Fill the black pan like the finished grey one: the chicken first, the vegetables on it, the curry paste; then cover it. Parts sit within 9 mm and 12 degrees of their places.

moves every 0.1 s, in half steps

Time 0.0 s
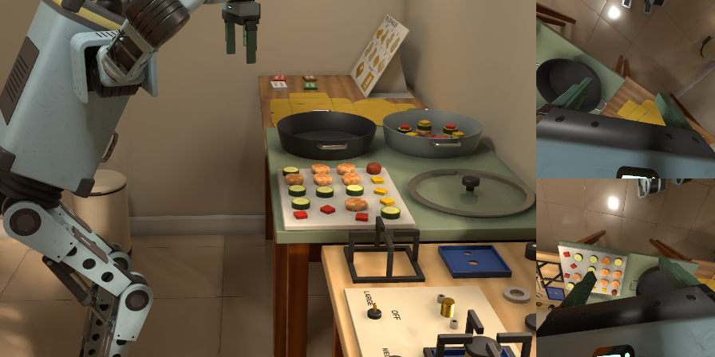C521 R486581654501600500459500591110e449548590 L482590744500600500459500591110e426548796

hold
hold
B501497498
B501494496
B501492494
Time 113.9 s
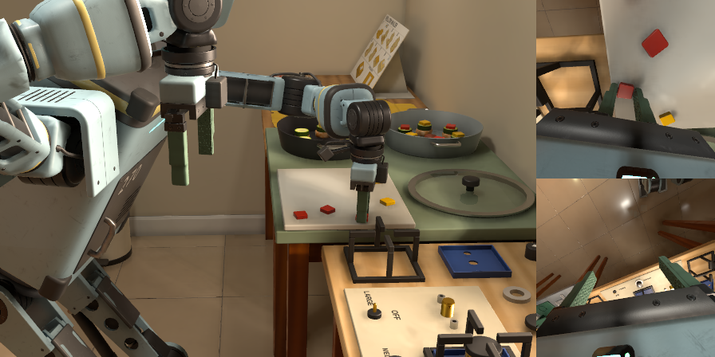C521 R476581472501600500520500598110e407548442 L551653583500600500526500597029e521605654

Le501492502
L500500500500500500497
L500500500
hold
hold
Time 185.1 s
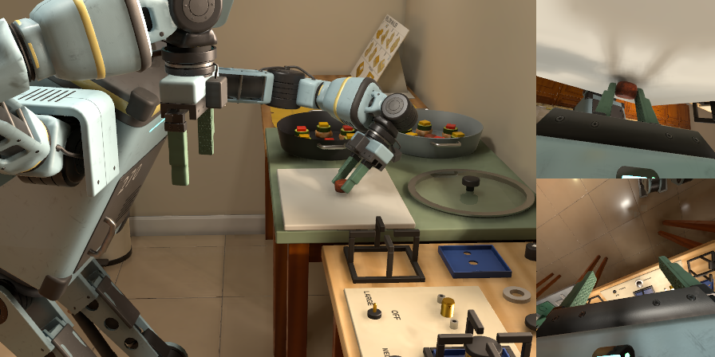C521 R476581472501600500520500598110e407548442 L542650619436573474538500408034e513606676

L500506500
L500506500500500500500
L500504500500500500512
L500502500
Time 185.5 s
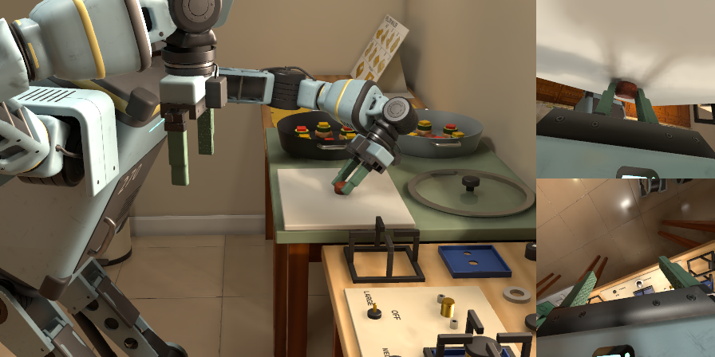C521 R476581472501600500520500598110e407548442 L542651619436572474538500408034e513606675

hold
hold
hold
L500500500502500493500
L500500500505500486500
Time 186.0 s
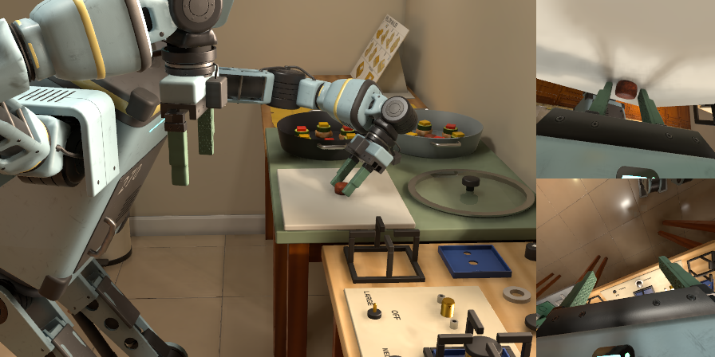C521 R476581472501600500520500598110e407548442 L542651619438574475538500408046e513606676

L501500502509500479500
L503502500512500472500
L503502500514500468500
L503502500514500468500
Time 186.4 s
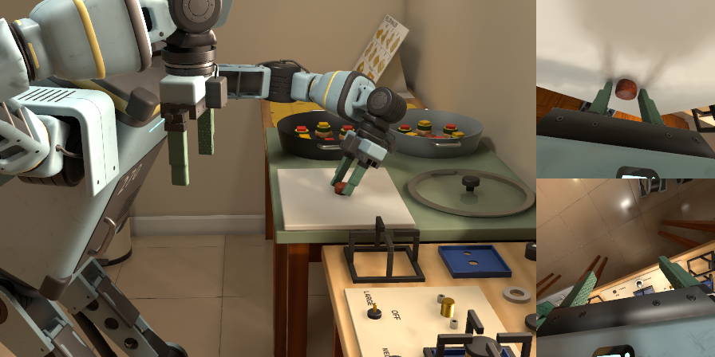C521 R476581472501600500520500598110e407548442 L543652619456588482538500407046e510603680

L503502500512500469500
L503502500512500469500
L504502502512500469500
L504502502513500471500
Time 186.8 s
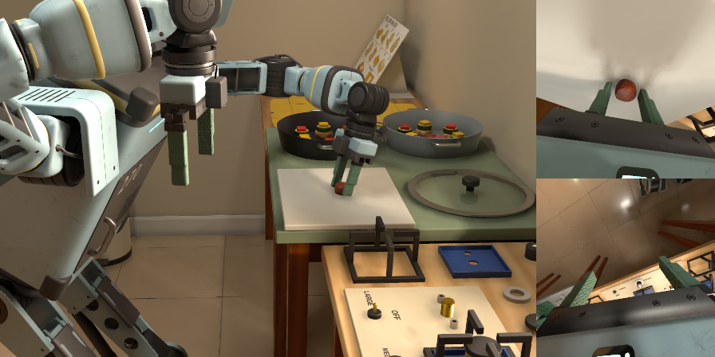C521 R476581472501600500520500598110e407548442 L543652619477597490538500407046e508600685

L502502503515500469500
L503502500513500471500e494488509
L503502500510500476500
L503502500507500482500
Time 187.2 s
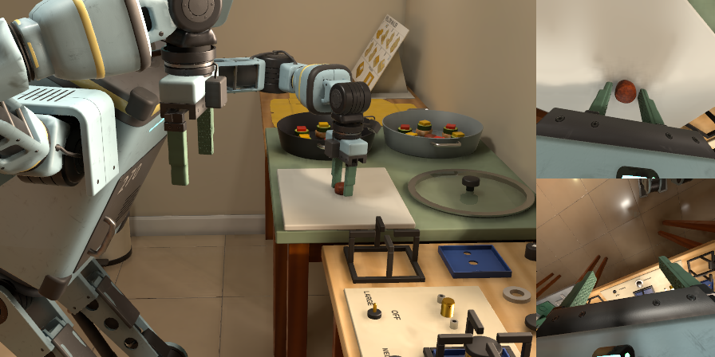C521 R476581472501600500520500598110e407548442 L544653619497600499538500407046e507598687

L500502500503500490500
hold
hold
hold
L500502500503500500497
